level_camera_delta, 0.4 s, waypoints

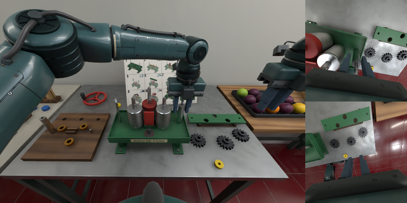R 337 222 267, 0 100 0, 100 0 -1, 21. L 105 293 331, 0 100 0, 100 0 -1, 32. Base. Head 0 38. Camera 433, 0 61 79, 100 0 0

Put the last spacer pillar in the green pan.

R500500500 L494421500 B500500500 E500500
